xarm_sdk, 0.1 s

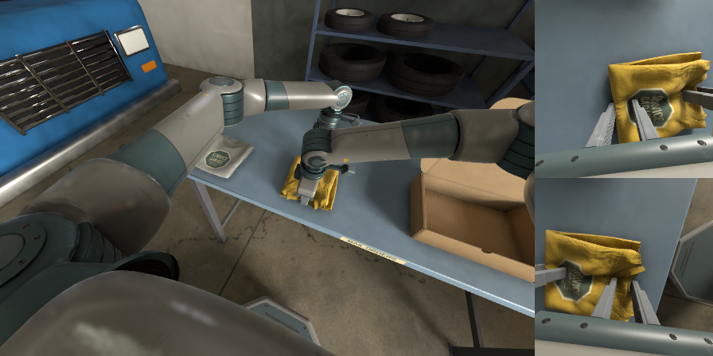R 519 74 17, 18 1 -98, -98 -6 -18, 30. L 682 83 17, -17 -1 -98, -98 -6 18, 35. Base. Head 25 50. Camera 126 33 565, 58 27 -77, 42 -91 0
right.set_servo_cartesian([518.8, 74.3, 16.6, -169.6, 0.1, -86.7])
right.set_gripper_position(202)
left.set_servo_cartesian([681.7, 83.0, 16.9, 169.9, -0.1, -86.4])
left.set_gripper_position(233)
base.move(0.0, 0.0, 0.0)
head.move(25.1, 50.1)

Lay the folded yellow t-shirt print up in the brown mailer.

right.set_servo_cartesian([521.9, 73.8, 15.6, -167.4, -0.1, -86.7])
right.set_gripper_position(176)
left.set_servo_cartesian([677.9, 83.0, 15.7, 167.6, 0.0, -86.4])
left.set_gripper_position(180)
base.move(-0.1, 0.0, 0.0)
